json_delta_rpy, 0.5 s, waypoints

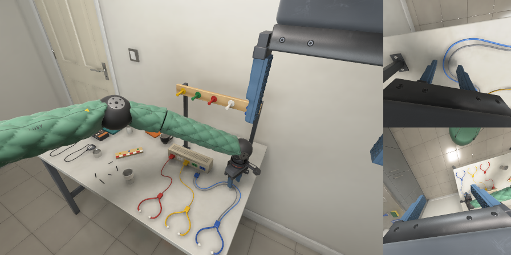R 488 -420 648, 0 0 -100, 0 100 0, 110. L 890 -260 34, 0 0 -100, -95 31 0, 48. Camera 283 -404 760, 69 44 -58, 54 -84 1

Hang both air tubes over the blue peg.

{"right": {"position": {"x": -0.5, "y": 0.7, "z": 0.6}, "rotation": {"roll": 0.0, "pitch": -0.1, "yaw": 0.0}}, "left": {"position": {"x": 0.7, "y": -1.0, "z": -23.4}, "rotation": {"roll": -0.1, "pitch": -0.1, "yaw": 0.5}}}
